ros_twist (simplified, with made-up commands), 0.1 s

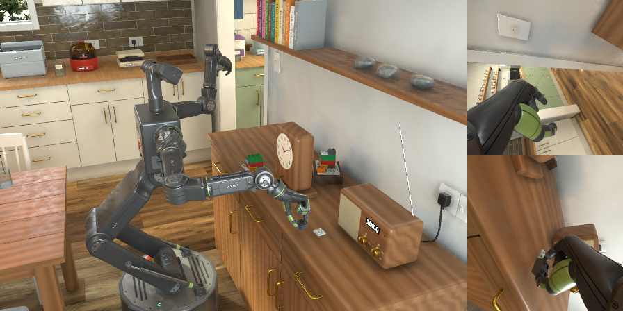R 412 -660 47, 16 -50 -85, 95 32 -1, 15, tips 15 24 124, 15 66 125, 7 44 68, -10 40 60, -21 40 55. L 481 539 303, -8 61 -79, -99 -12 1, 26, tips 15 -18 124, 15 -75 126, 7 -43 74, -10 -40 66, -22 -39 59. Base. Camera -191 -1800 888, 27 87 -41, 95 -31 -2

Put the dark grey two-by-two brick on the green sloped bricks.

right_twist: {linear: {x: -0.007, y: 0.273, z: 0.076}, angular: {x: 0.03, y: 0.07, z: -0.19}}
right_gripper: {position: 0.001}
right_thumb: {thumb_x: 0.000, thumb_y: 0.000, thumb_z: 0.000}
right_index: {index_x: 0.000, index_y: 0.000, index_z: 0.000}
right_middle: {middle_x: 0.000, middle_y: 0.000, middle_z: -0.014}
right_ring: {ring_x: 0.001, ring_y: 0.004, ring_z: -0.012}
right_little: {little_x: -0.001, little_y: 0.006, little_z: -0.010}
left_twist: {linear: {x: 0.000, y: 0.000, z: 0.000}, angular: {x: 0.00, y: 0.00, z: 0.00}}
left_gripper: {position: 0.026}
left_thumb: {thumb_x: 0.000, thumb_y: 0.000, thumb_z: 0.000}
left_index: {index_x: 0.000, index_y: 0.000, index_z: 0.000}
left_middle: {middle_x: 0.000, middle_y: 0.000, middle_z: 0.000}
left_ring: {ring_x: 0.000, ring_y: 0.000, ring_z: 0.000}
left_little: {little_x: 0.000, little_y: 0.000, little_z: 0.000}
cmd_vel: {linear: {x: 0.000, y: 0.000}, angular: {z: 0.00}}
